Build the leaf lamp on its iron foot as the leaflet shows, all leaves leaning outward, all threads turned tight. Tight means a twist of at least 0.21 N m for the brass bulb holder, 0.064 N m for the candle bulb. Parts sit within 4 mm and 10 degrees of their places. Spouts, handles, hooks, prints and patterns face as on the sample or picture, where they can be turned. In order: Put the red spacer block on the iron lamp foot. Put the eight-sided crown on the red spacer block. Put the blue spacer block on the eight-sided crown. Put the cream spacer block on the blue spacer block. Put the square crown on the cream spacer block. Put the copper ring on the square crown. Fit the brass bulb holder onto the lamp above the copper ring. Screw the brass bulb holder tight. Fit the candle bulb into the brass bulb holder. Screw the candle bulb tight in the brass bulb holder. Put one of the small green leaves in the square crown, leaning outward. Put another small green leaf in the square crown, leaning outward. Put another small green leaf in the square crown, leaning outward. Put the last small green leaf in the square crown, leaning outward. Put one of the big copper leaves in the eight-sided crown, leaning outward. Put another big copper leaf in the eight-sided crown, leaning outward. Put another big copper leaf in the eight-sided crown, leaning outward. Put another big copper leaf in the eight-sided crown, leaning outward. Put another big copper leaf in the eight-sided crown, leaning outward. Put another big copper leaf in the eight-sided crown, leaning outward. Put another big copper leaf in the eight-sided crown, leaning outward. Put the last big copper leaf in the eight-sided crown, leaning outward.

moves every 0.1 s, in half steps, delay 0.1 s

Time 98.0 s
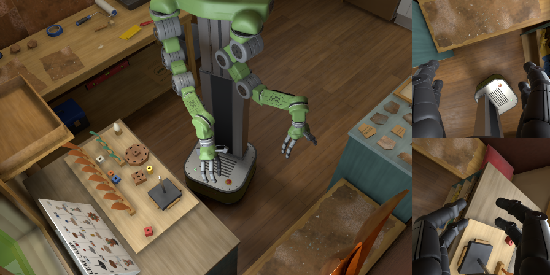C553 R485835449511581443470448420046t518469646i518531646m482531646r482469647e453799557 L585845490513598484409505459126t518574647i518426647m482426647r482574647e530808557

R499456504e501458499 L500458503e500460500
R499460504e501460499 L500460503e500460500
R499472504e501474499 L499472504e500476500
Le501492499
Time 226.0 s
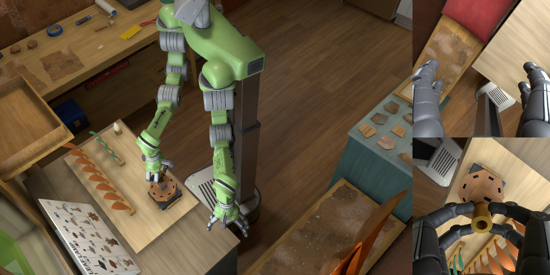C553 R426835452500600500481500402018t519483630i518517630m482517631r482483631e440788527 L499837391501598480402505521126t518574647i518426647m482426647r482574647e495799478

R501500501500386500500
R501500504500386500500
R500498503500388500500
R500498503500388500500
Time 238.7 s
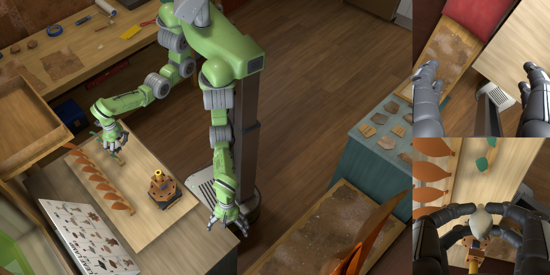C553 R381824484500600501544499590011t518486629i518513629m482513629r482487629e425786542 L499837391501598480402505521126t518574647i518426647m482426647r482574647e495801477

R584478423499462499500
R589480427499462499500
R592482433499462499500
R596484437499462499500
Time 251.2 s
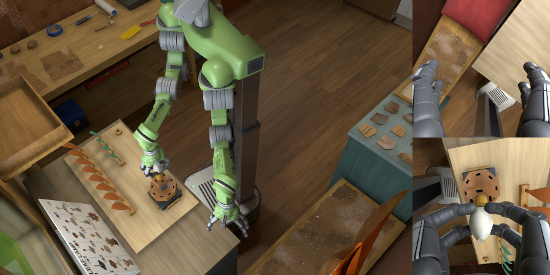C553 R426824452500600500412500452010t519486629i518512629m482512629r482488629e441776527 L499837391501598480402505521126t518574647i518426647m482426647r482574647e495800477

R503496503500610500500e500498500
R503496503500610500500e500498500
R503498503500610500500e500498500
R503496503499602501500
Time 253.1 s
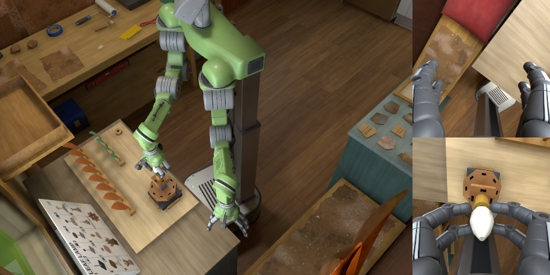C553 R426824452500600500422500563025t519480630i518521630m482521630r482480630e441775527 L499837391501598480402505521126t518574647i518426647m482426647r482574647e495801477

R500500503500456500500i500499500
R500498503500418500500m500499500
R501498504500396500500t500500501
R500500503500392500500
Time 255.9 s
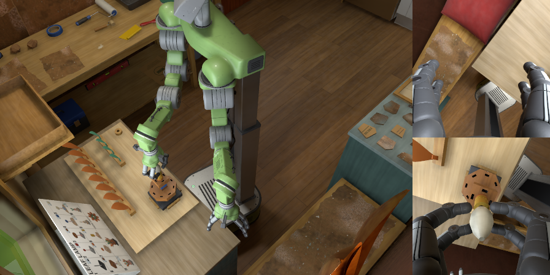C553 R426824452500600500536500593022t519481631i518519630m482519631r482481631e440787523 L499837391501598480402505521126t518574647i518426647m482426647r482574647e495801477

R501500504500434500500t500504500i500495500m500495500r500505500
R501498504500480500500t500503500i500495500m500495500r500505500
R500498503499538499500t500503500i500495500
R500498503499584499500t500499499i500498499m500498499r500502499
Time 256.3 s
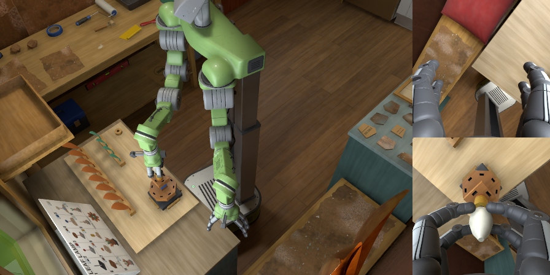C553 R426824452500600500501500600013t519485631i518514631m482514631r482486631e440789523 L499837391501598480402505521126t518574647i518426647m482426647r482574647e495801477

R501500504500606500500t500501498i500496497m500496497r500504497
R501500504500610500500t500503496i500493495m500492495r500507495
R501498501500610500500t500504497i500494496m500493496
R500496503500610500500i500495497
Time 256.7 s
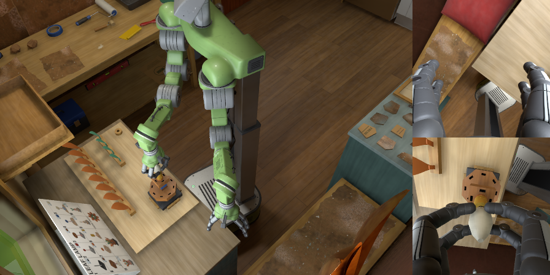C553 R426824452500600500568500574010t519486629i518512629m482512629r482487630e440785524 L499837391501598480402505521126t518574647i518426647m482426647r482574647e495801477

R500496503500610500500m500495498r500506497
R500496503500608500500t500502499
R500496503500608500500
R500496503500610500500
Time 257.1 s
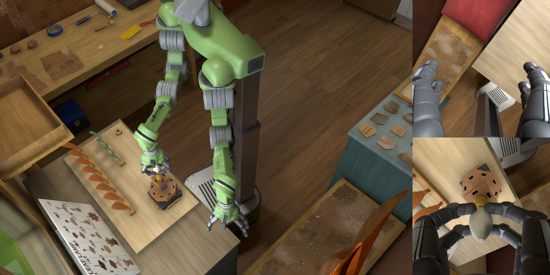C553 R426824452500600500600500505010t519486629i518512629m482512630r482488630e440780526 L499837391501598480402505521126t518574647i518426647m482426647r482574647e495801477

R500496503500610500500m500495497
R501496504500610500500e501488501
R501496504499608501500e500500500
R501496504499610501500e500502500
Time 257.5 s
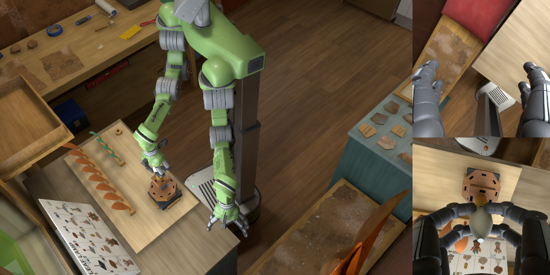C553 R426824452500600500575500434010t519486629i518512629m482512629r482488630e440776526 L499837391501598480402505521126t518574647i518426647m482426647r482574647e495801477

R501496504500610500500e499500499
R501496504500610500500
R501496504500610500500e499496499
R501496504500610500500e500502500 Le500494500
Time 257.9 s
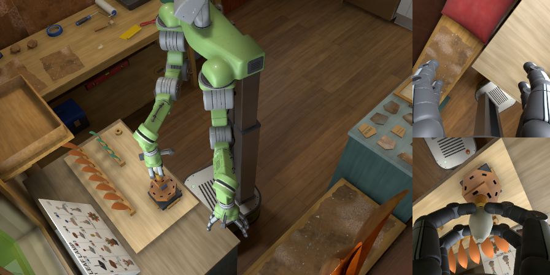C553 R426824452500600500507500400010t519486629i518512629m482512629r482488630e440776526 L499837391501598480402505521126t518574647i518426647m482426647r482574647e495801477

R501496504499608499500
R501496504499610501500e500500500 Le500492500
R501496504499610501500e501504499
R503496503500610500500e500502497
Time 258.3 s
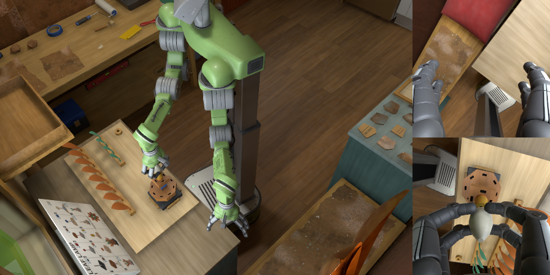C553 R426825452500600500435500424010t519486629i518512629m482512629r482488630e440776527 L499837391501598480402505521126t518574647i518426647m482426647r482574647e495801477

R503496503500610500500e500498497
R503496503500610500500e500498500
R503496503499608501500e500498500
R503496503499610501500e500496500
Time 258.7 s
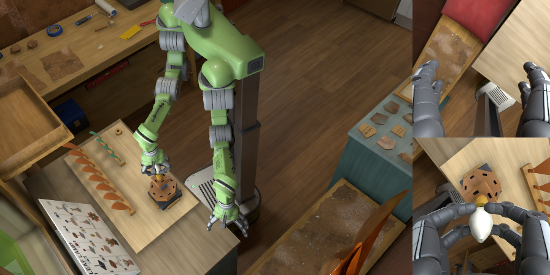C553 R426825452500600500400500491010t519486629i518512629m482512629r482488630e440776526 L499837391501598480402505521126t518574647i518426647m482426647r482574647e495800477

R503496503500610500500e500498500
R503496503500604500500
R503496503500566500500r500506496
R503496503500526500500
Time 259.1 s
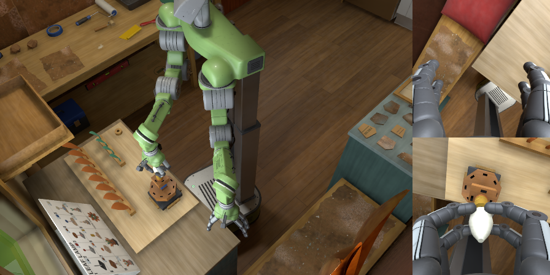C553 R426825452500600500420500560010t519486629i518512629m482512629r482488630e441776527 L499837391501598480402505521126t518574647i518426647m482426647r482574647e495800477

Rt500502500
hold
Rt500501500i500496498m500496498r500505497
Rt500500499i500498499m500499499r500502499
Rt500499499i500501500m500501500r500499500
Rt500498500i500501500m500501500
Rt500498500i500502500m500501500r500498500
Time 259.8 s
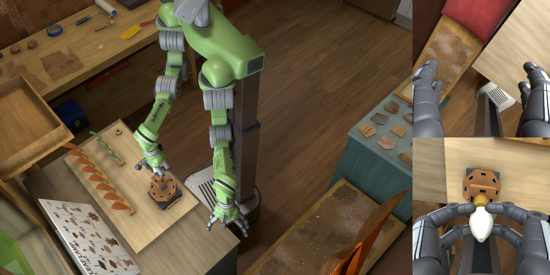C553 R426825452500600500423500563012t519486629i518513630m482513630r482487630e441775527 L499837391501598480402505521126t518574647i518426647m482426647r482574647e495800477

R500498503t500497500i500502500m500502500r500497500
Rt500495500i500505500m500506500r500494500
Rt500496501i500506500m500507500r500494500
Rt500497501i500506500m500507500
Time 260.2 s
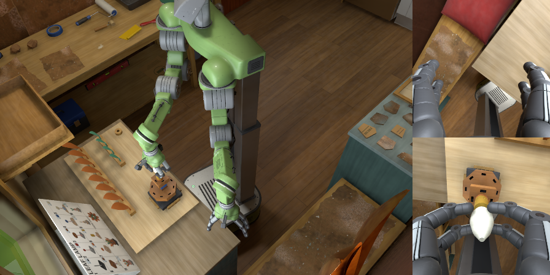C553 R426824452500600500423500563020t519481629i518517630m482517630r482483630e440774527 L500837391501598480402505521126t518574647i518426647m482426647r482574647e495800477

Ri500503500m500503500
R501500504499494501500m500500501
R501498504499456501500i500499500m500499500
R501498504500416500500e499520496 Le500498500
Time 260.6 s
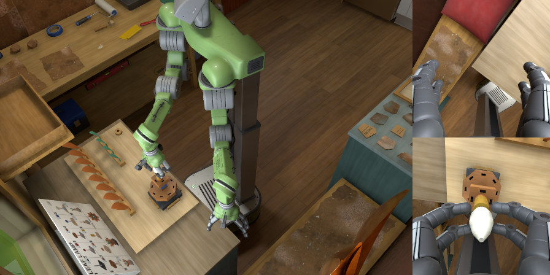C553 R426824452500600500420500560026t519479630i518521630m482521631r482480630e441775527 L499837391501598480402505521126t518574647i518426647m482426647r482574647e495800477

R500500503500394500500
R500500503500390500500
R500498503500388500500
R503498503500388500500
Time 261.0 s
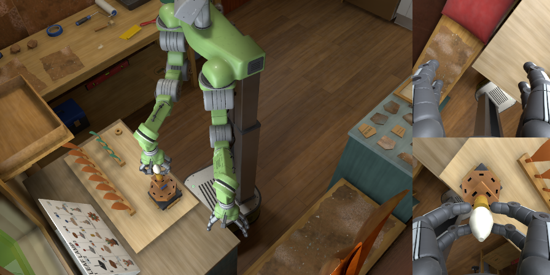C553 R426824452500600500400500491025t519479630i518520630m482521630r482480630e440779526 L499837391501598480402505521126t518574647i518426647m482426647r482574647e495800477

R503500503500388500500
R500498503500388500500
R500498503500388500500e500506497
R500498503500388500500
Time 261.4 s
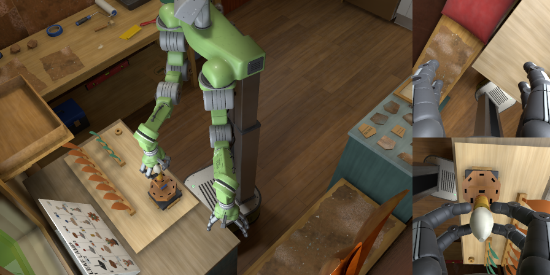C553 R426824452500600500437500422025t519479630i518520630m482521630r482480630e440782525 L499837391501598480402505521126t518574647i518426647m482426647r482574647e495800477

R501500504500388500500e500500497 Le500506497
R501500504500388500500
R500498503500388500500e499496499
R501498501500388500500
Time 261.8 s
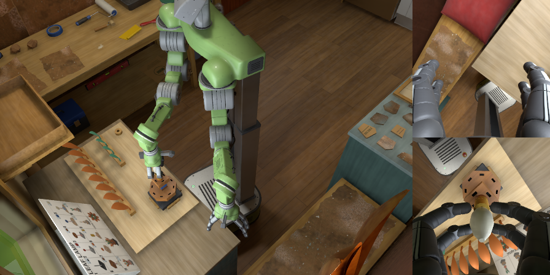C553 R426825452500600500511500401025t519479630i518520630m482521630r482480630e440783525 L499837391501598480402505521126t518574647i518426647m482426647r482574647e495801477

R501498501500388500500e500496497
R501500504500388500500e500498500 Le500506497
R500498503500388500500e499496499
R500500503500388500500e499500499
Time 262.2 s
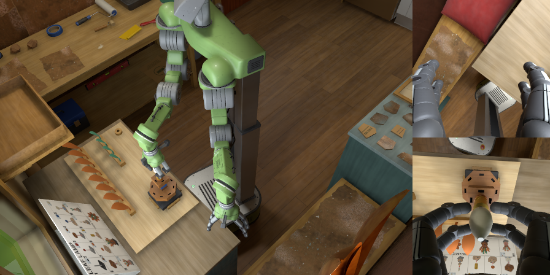C553 R426824452500600500578500438025t519479630i518520630m482521630r482480630e440782525 L499837391501598480402505521126t518574647i518426647m482426647r482574647e495800477

R500498503500388500500
R501498504500388500500e499502499
R501498504500388500500e501498501
R503498503499388501500e500498500
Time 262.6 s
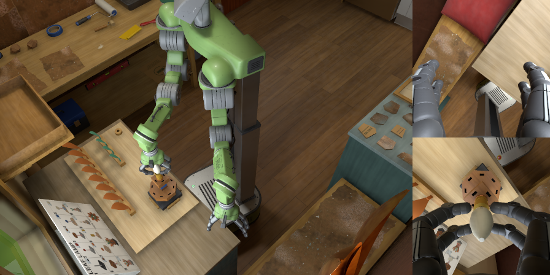C553 R426824452500600500599500512025t519479630i518520630m482521630r482480630e440783525 L499837391501598480402505521126t518574647i518426647m482426647r482574647e495801477

R501500504500388500500e499502499
R500498503500388500500e500500497
R500498503500388500500e499498499
R501498501500386500500e500500500
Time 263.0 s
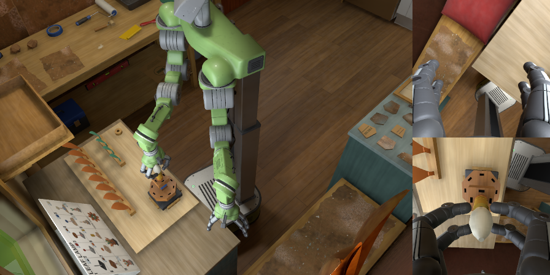C553 R426824452500600501561499579025t519479630i518520630m482521630r482480630e440783525 L499837391501598480402505521126t518574647i518426647m482426647r482574647e495801477

R501500504500386500500e500502500
R501498504499388499500t500503500i500498500m500498500r500502500
R501498504499388499500t500505500i500496500m500495500r500508500
R501498501499396501500i500496500r500504500
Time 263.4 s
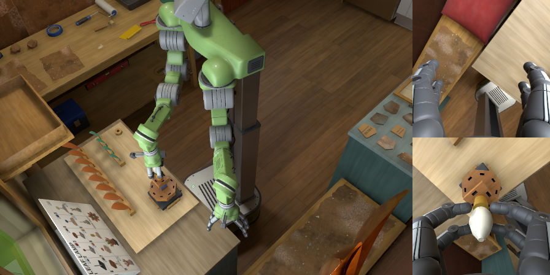C553 R426824452500600500486500599023t519481630i518519630m482520630r482481630e440783525 L499837391501598480402505521126t518574647i518426647m482426647r482574647e495801477

R501500501499432501500t500503500i500496500m500495500r500504500
R501498501500480500500t500503500i500496500m500495500r500504500
R500498503500538500500i500496500m500495500
R500498503500584500500t500503500i500501500m500500501
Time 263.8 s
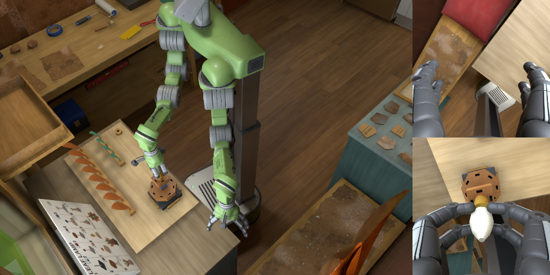C553 R426824452500600500452500588014t519485630i518515630m482514631r482486630e440786524 L499837391501598480402505521126t518574647i518426647m482426647r482574647e495801477

R501500504500606500500t500499500i500499500m500499500r500501500
R501500504500610500500t500501499i500496498m500496497r500504498
R501500504500610500500t500503497i500492496m500492495r500507496
R500498503500610500500t500504497i500492496m500491495r500508496
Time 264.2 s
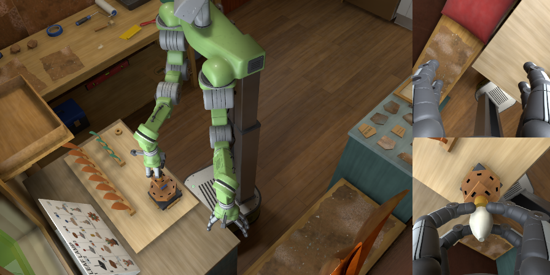C553 R426825452500600501522499597012t519486630i518514630m482513630r482487630e440782525 L499837391501598480402505521126t518574647i518426647m482426647r482574647e495801477

R500498503500610500500m500493497
R500496503499608501500t500505498i500493497m500493497r500508496
R500496503499608501500
R501498504500610500500m500493497e500492500
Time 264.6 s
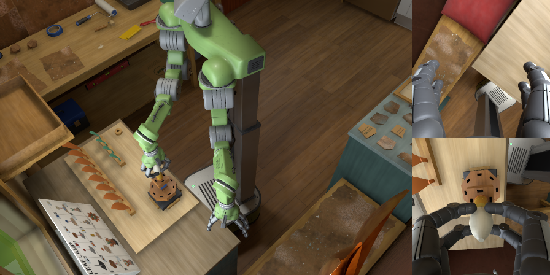C553 R426825452500600500584500554010t519487629i518513630m482512630r482488630e440777526 L499837391501598480402505521126t518574647i518426647m482426647r482574647e495801477

R501498504500610500500i500492496m500492496r500508496e500500497
R501498504500610500500e499502499
R501496504500610500500e500500500
R501496504500610500500e499502499
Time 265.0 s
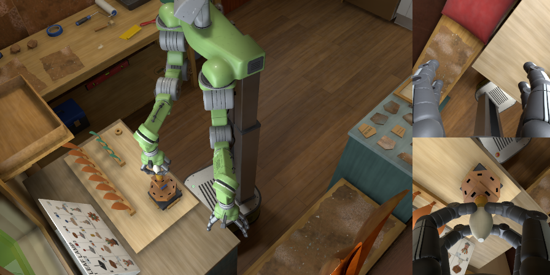C553 R426825452500600500598500479009t519487630i518512630m482512630r482488630e440776526 L499837391501598480402505521126t518574647i518426647m482426647r482574647e495801477

R501498504500610500500
R501498504499610501500e500502500 Le500498497
R501496504499610501500i500494497m500493497r500507497
R501496504499602499500t500503499i500494498m500494498r500506498
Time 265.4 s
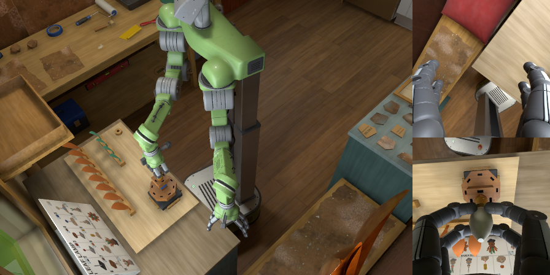C553 R426825452500600500556500417008t519488629i518511630m482511629r482490630e441776527 L499837391501598480402505521126t518574647i518426647m482426647r482574647e495801477

R501496504499568499500t500504498i500495497m500493497
R503494503499530501500t500505498i500493496m500492497r500504497
Rt499506497i500492495r500502498
Rm500494497
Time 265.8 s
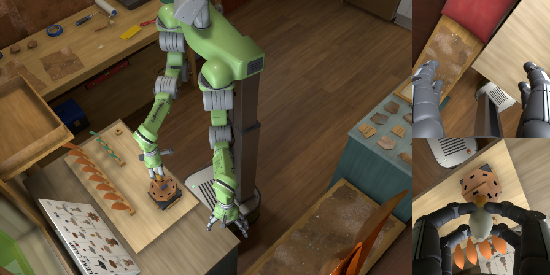C553 R426825452500600500521500402009t519486630i518511631m482509629r482494629e440774527 L499837391501598480402505521126t518574647i518426647m482426647r482574647e495801477

Rt500506498i500493496m500495498r500501499
Rt500500503i500500503m500502505r500494506
Rt500481515i500521516m500523517r500473518
Rt500458518i500547518m500549519r500451521
Rt500450512i500557511m500559511r500439514
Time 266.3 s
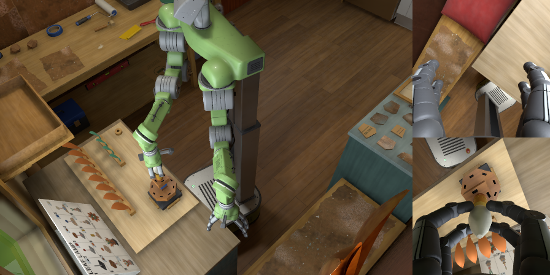C553 R426824452500600500520500402029t518476641i518521641m482521641r482483641e440774527 L499837391501598480402505521126t518574647i518426647m482426647r482574647e495801477

R501500504500502500500t500462502i500543501m500543501r500458501
Rm500522496r500476496
Rt500490498i500508498r500489497
Ri500503499
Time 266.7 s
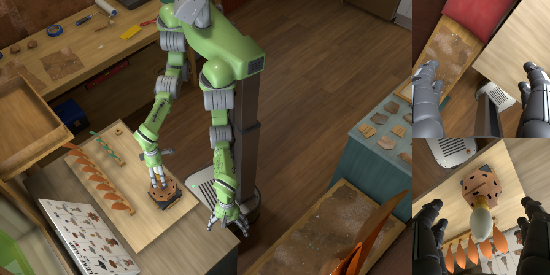C553 R426825452500600500519500402126t518430648i518572647m482572647r482430648e441774527 L500837391501598480402505521126t518574647i518426647m482426647r482574647e495801477

hold
hold
R503482503t500507500i500496500m500496500r500504500
R503466503t500513500i500491500m500490500r500509500
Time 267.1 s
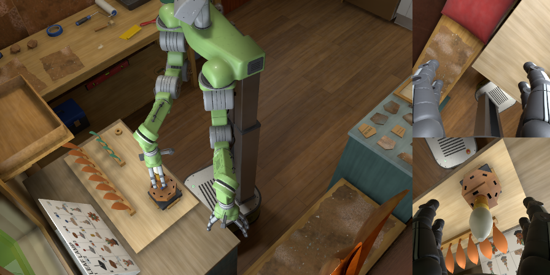C553 R426825452500600500519500402126t518426647i518574647m482573646r482426647e440774527 L499837391501598480402505521126t518574647i518426647m482426647r482574647e495801477

R500464503i500489500m500488500r500511500
R499474504t500509499i500490499m500489499r500510499
R496480504t500506500i500490500m500489500r500510500
R492484506t500505500i500489500m500488500r500510500
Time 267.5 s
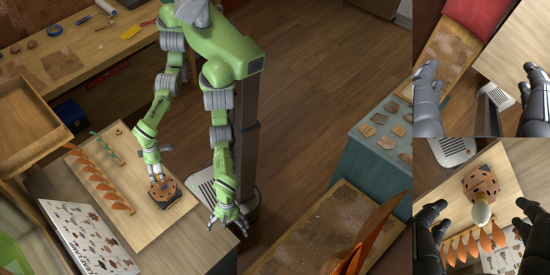C553 R426818452500600500519500402104t518441647i518561647m482559646r482439647e440771527 L499837391501598480402505521126t518574647i518426647m482426647r482574647e495801477

R484490510t500504500i500489500m500487500r500511500
R482492513t500505500i500489500m500488500r500511500
R476496516501502501500t500507500i500489500m500488500r500511500
R469498517503504503500t500508500i500489500m500488500r500511500
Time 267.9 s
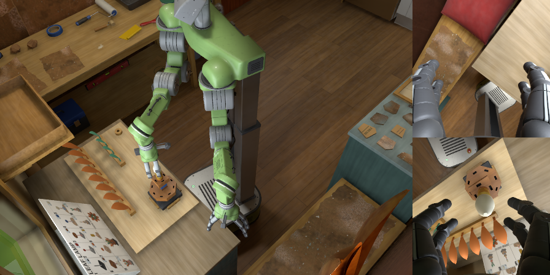C553 R423816453500600500519500402085t518447647i518548647m482545646r482452647e439769527 L499837391501598480402505521126t518574647i518426647m482426647r482574647e495801477

R455500523506508508500t500509500i500489500m500488500r500511500
R444502529509510511500t500509500i500488500m500488500r500512500
R428506536513516515500t500509500i500488500m500488500r500512500
R413508540514520520500t500509500i500488500m500489500r500512500
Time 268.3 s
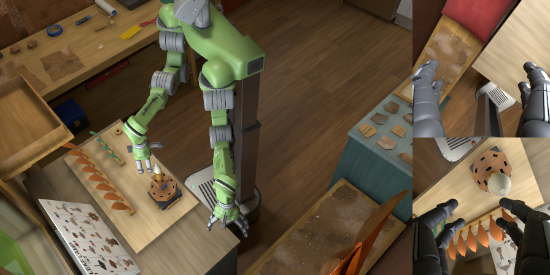C553 R413817458495600505513506401061t518458647i518534647m482531647r482465647e437769528 L499837391501598480402505521126t518574647i518426647m482426647r482574647e495801477

R404512546516522524500t500512500i500493500m500495500r500511500
R400516547514522525500t500512500i500494500m500496500r500506500
R398522549514522525500t500512500i500495500r500504500
R401526549513522527500t500502499i500493498m500494499r500506498
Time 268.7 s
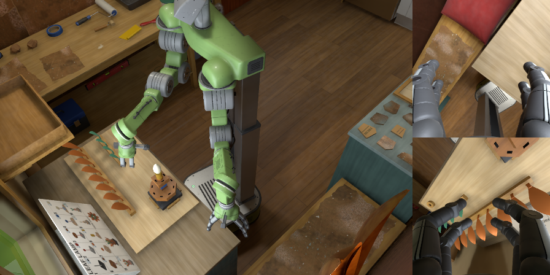C553 R392820467481597518496517402037t518472647i518525647m482523647r482476647e433770527 L499837391501598480402505521126t518574647i518426647m482426647r482574647e495801477

R403530547513520527500t500505498i500489497m500490497r500511497
R404536546513520527500t500501500i500499500m500499500r500501500
R410544543510516524500t500505499i500497499m500497499r500503499
R422552539506512520500t500499501i500505502m500506502r500494502
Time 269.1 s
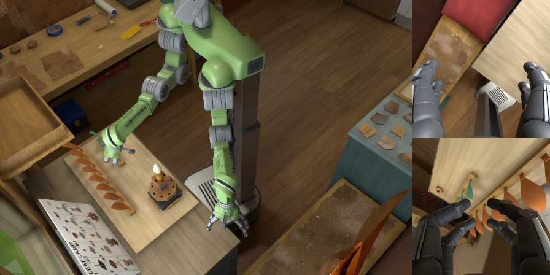C553 R372827476468590530478524406025t518477646i518518646m482517645r482483646e427775526 L499837391501598480402505521126t518574647i518426647m482426647r482574647e495801477

R446554529t500501501i500504501r500496501
R469546517500502506500
R489528509
R499510504
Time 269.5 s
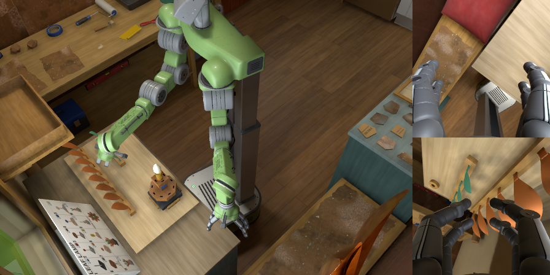C553 R361837481464587534472525407028t518478647i518521647m482522647r482479647e423782527 L499837391501598480402505521126t518574647i518426647m482426647r482574647e495801477

hold
hold
hold
R499498504 B500500501
R497498508 B500501502
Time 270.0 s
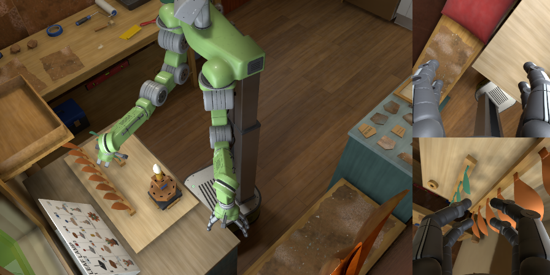C553 R361837481463587533472524407028t518478647i518522647m482522647r482478647e423783527 L499837391501598480402505521126t518574647i518426647m482426647r482574647e495801477

R496498516500502500500 B500502504
R494500520 B500503506
R492498523500504500500 B500504509
R489500528500504500500 B500505510
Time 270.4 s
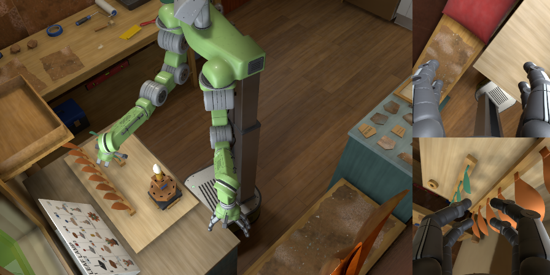C553 R361837482464587533473524407028t518478647i518522647m482522647r482478647e423783527 L501837391501598480402505520126t518574647i518426647m482426647r482574647e496801477

R487498533500504500500 B500506512
R486498537500506500500 B500506513
R483498543500506500500 B500506515
R482500547500506500500 B500507516
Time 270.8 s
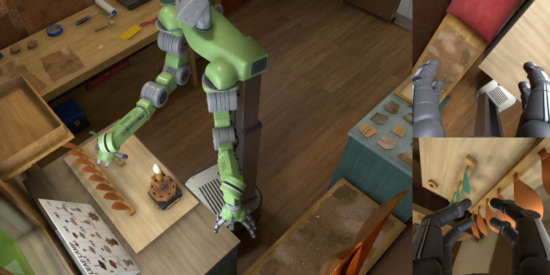C553 R361837481464587533473524407028t518478647i518522647m482522647r482478647e424784526 L507837389502598480402505517126t518574647i518426647m482426647r482574647e499801475

R480500551500508500500 B500508518
R479498552500508500500 B500509519
R476498555501508501500 B500509521
R476498558501508501500 B500510521
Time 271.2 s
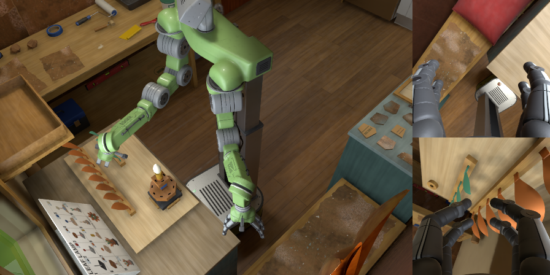C553 R361837482464587533473524407028t518478647i518522647m482522647r482478647e426786526 L516837388503598480401505512126t518574647i518426647m482426647r482574647e504801473

R476498561500510500500 B500510522
R475500565500510500500 B500511523
R473500567500510500500 B500511525
R472498568501510501500 B500511525
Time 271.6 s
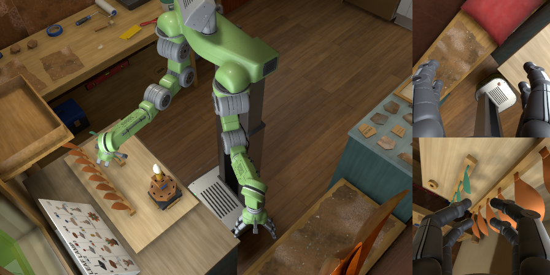C553 R361837482464587533473524407028t518478647i518522647m482522647r482478647e428787525 L527837386504598480400505506126t518574647i518426647m482426647r482574647e510801470

R472498568501510501500 B500511525
R471500569500510500500 B500512526
R471500569500510500500 B500512526
R471498569500510500500 B500512526
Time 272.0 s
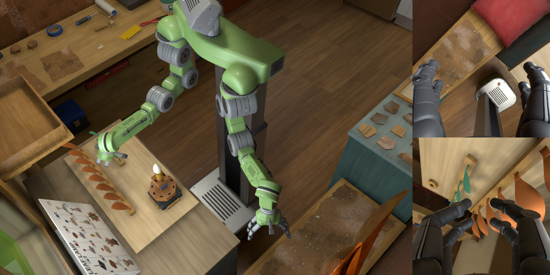C553 R361837482463587533473524407028t518478647i518522647m482522647r482478647e430788523 L540837385506598480400505498126t518574647i518426647m482426647r482574647e517801467

R471498569501510501500 B500512526
R471498569501512501500 B500512526
R472500568500512500500 B499512525
R473500567500510500500 B499511525
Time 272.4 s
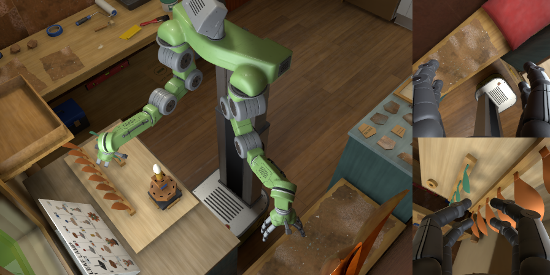C553 R361837481463587533473524407028t518478647i518522647m482522647r482478647e433790520 L554837385507598481401505491126t518574647i518426647m482426647r482574647e524801465

R473498567500508500500 B500511524
R475498565501508501500 B500511524
R473500561501510501500 B500511523
R475500557500510500500 B500510522
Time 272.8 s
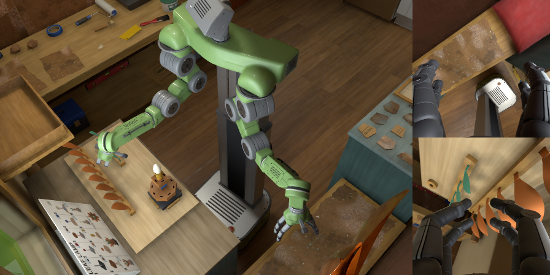C553 R361837482463587533473524407028t518478647i518522647m482522647r482478647e437790517 L567837386508598481401505484126t518574647i518426647m482426647r482574647e532801464

R476498555500508500500 B500509521
R478498554500508500500 B500509519
R479500552501508501500 B500508518
R482498547501506501500 B500507517
